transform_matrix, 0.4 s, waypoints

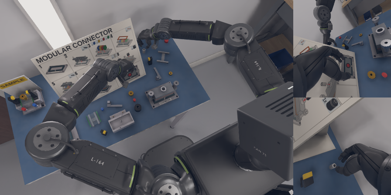R 677 -36 909, 0 0 -100, 85 53 0, 20, tips 13 23 104, 20 55 106, 5 56 105, -8 34 56, -18 33 50. L 522 127 976, 0 0 -100, -53 85 0, 41, tips 13 -12 104, 20 -66 105, 6 -66 105, -8 -34 55, -18 -33 50. Base. Camera 151 245 1711, 30 -19 -94, -44 -90 4
right matrix: -0.526 0.850 0.000 0.677 0.850 0.526 -0.003 -0.036 -0.003 -0.001 -1.000 0.909; gripper: 0.020; thumb: 0.013 0.023 0.104; index: 0.020 0.055 0.106; middle: 0.005 0.056 0.105; ring: -0.008 0.034 0.056; little: -0.018 0.033 0.050
left matrix: -0.850 -0.527 -0.001 0.522 -0.527 0.850 0.000 0.127 0.001 0.001 -1.000 0.976; gripper: 0.041; thumb: 0.013 -0.012 0.104; index: 0.020 -0.066 0.105; middle: 0.006 -0.066 0.105; ring: -0.008 -0.034 0.055; little: -0.018 -0.033 0.050
base: 0.000 0.000 0.000

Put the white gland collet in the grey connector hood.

right matrix: -0.527 0.850 0.000 0.675 0.850 0.527 -0.003 -0.035 -0.003 -0.001 -1.000 0.883; index: 0.020 0.056 0.106; little: -0.018 0.032 0.050
left matrix: -0.850 -0.527 -0.001 0.522 -0.527 0.850 0.001 0.127 0.001 0.001 -1.000 0.976
